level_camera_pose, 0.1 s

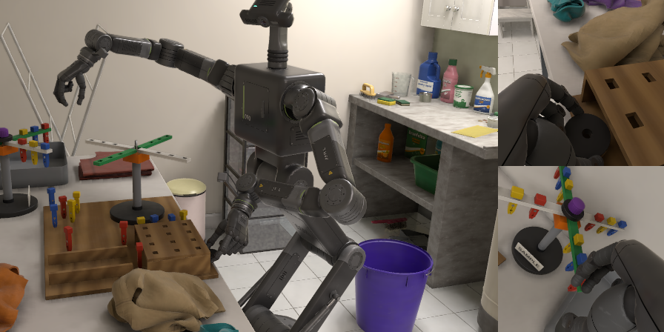R -580 418 1942, 0 100 0, -85 0 -52, 31, tips 15 24 124, 23 69 125, 6 69 125, -10 40 66, -21 39 60. L -75 706 1428, -64 74 -20, -31 -1 95, 33, tips 16 -14 124, 15 -78 125, 6 -45 63, -10 -42 56, -22 -41 51. Base. Camera 1542, 1 30 95, 100 -4 0
R355604736500600500415500448031t500500500i500500500m500500500r500500500l500500500 L481677607436574480469499595033t500500500i500500500m500500500r500500500l500500500 B500500500

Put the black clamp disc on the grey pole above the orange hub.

Rt500499500i501499500 L485673608436574480469499595018t501480497i502519497m500500501l501500501
